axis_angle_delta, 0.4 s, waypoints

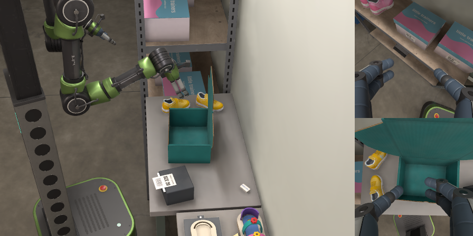R 472 -210 263, 41 -11 -91, -26 -96 0, 38, tips 0 -28 145, 12 27 147, -12 27 147. L 370 490 143, 62 16 -77, 26 -97 0, 70, tips 0 44 146, 12 -43 147, -12 -43 147. Base. Camera -181 -1601 1438, 31 69 -65, 91 -41 0

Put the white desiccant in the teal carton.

right position: 0.0 0.0 -5.5; gripper: 3.7; thumb: 0.0 0.0 0.0; index: 0.0 0.0 0.0; middle: 0.0 0.0 0.0
left position: 0.0 0.0 -5.5; gripper: 7.1; thumb: 0.0 0.0 0.0; index: 0.0 -0.1 0.0; middle: 0.0 -0.1 0.0
base: 0.0 0.0 0.0
